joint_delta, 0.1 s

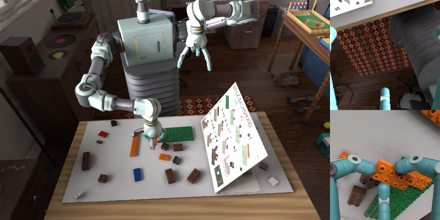R joints 82 25 -94 91 -128 100 54, 516 -99 53, -1 0 -100, -96 29 1, 33, tips 0 -24 131, 22 11 132, -22 11 132. L joints 121 43 -84 124 -99 123 -48, 342 176 353, 0 0 -100, 0 -100 0, 142, tips 0 82 147, 71 -41 147, -71 -41 147. Torso joints 353. Base. Camera 1195 -185 906, -71 16 -68, 27 96 -5

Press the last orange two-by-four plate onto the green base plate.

R496401503479488510553485t500501500i494498497m506499498
